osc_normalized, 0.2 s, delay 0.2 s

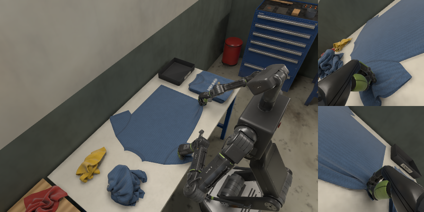R 465 -244 15, 0 0 -100, 100 4 0, 0, tips 17 49 120, 21 55 125, 5 54 123, -12 51 122, -28 53 109. L 339 221 12, 0 1 -100, -94 -35 0, 0, tips 16 -64 113, 24 -45 121, 4 -49 121, -12 -50 122, -27 -53 109. Base. Camera -42 883 1294, 45 -52 -73, -80 -60 -6

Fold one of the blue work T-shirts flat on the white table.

[0.000, 0.002, 0.017, 0.000, 0.000, 0.000, 1.00, 0.000, 0.000, 0.000, 0.000, 0.000, 0.000, 0.000, 0.000, 0.000, 0.000, 0.000, 0.000, 0.000, 0.000, 0.000, 0.014, 0.001, 0.035, -0.006, 0.001, -0.007, 1.00, 0.000, 0.000, 0.000, 0.002, 0.002, 0.006, 0.000, 0.000, 0.000, 0.000, 0.000, 0.000, 0.000, 0.000, 0.000, 0.000, 0.000, 0.000]
